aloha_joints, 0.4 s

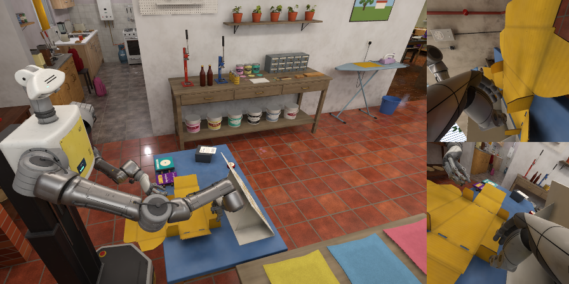R joints 63 24 -60 50 105 -72 -67, 687 -83 875, -16 -1 -99, -10 100 0, 33, tips 15 26 134, 25 75 135, 7 75 135, -11 76 131. L joints -19 27 -44 127 -10 -31 -52, 417 110 875, 84 8 -53, -10 100 0, 34, tips 15 -26 134, 25 -76 135, 7 -76 135, -11 -76 131. Torso joints 833. Base. Camera 570 -867 1821, 11 83 -54, 99 -13 0
[-0.331, 0.469, -0.771, 2.220, -0.178, -0.544, -0.907, 0.33, 0.015, -0.026, 0.134, 0.025, -0.076, 0.135, 0.007, -0.076, 0.135, -0.011, -0.076, 0.131, 1.093, 0.415, -1.049, 0.869, 1.834, -1.258, -1.174, 0.32, 0.015, 0.026, 0.134, 0.025, 0.075, 0.135, 0.007, 0.075, 0.135, -0.011, 0.076, 0.131, 0.833, 0.000, 0.000, 0.000]

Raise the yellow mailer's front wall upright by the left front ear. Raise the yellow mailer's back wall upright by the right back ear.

[-0.314, 0.450, -0.755, 2.106, -0.168, -0.454, -0.909, 0.21, 0.015, -0.032, 0.134, 0.025, -0.069, 0.135, 0.007, -0.069, 0.135, -0.011, -0.067, 0.131, 1.063, 0.358, -1.039, 0.767, 1.813, -1.245, -1.251, 0.16, 0.016, 0.034, 0.134, 0.025, 0.066, 0.135, 0.007, 0.067, 0.135, -0.011, 0.067, 0.131, 0.833, 0.000, 0.000, 0.000]
